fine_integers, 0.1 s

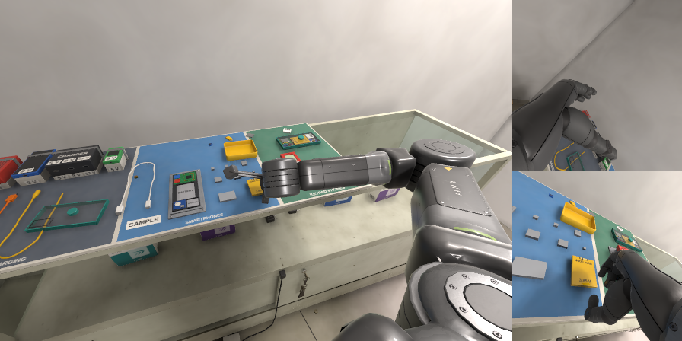R 433 -306 33, 21 -3 -98, 77 -60 19, 21, tips 16 22 106, 17 72 107, 6 44 74, -10 41 65, -22 40 59. L 411 405 376, 80 -60 0, -60 -80 -5, 96, tips 15 12 123, 21 -106 124, 4 -106 125, -13 -107 122, -28 -104 102. Base. Head -32 39. Camera 64 -45 470, 66 -41 -63, -52 -85 0
43302,-30589,3309,26961,13308,2599,2109,1644,2167,10648,1676,7182,10729,617,4369,7429,-1018,4087,6503,-2195,3963,5883,41074,40535,37643,18609,-6617,18797,9600,1503,1196,12310,2111,-10566,12424,399,-10620,12530,-1256,-10689,12154,-2816,-10437,10222,0,0,0,-5510,6752

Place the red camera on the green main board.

41766,-34494,2992,28114,12472,1067,2121,1688,2136,10647,1679,7188,10725,619,4313,7381,-1021,4047,6546,-2167,3910,5899,41070,40516,37654,18613,-6588,18790,9600,1501,1195,12310,2112,-10563,12425,399,-10616,12531,-1257,-10691,12154,-2816,-10435,10223,-3,2,2,-5498,6750
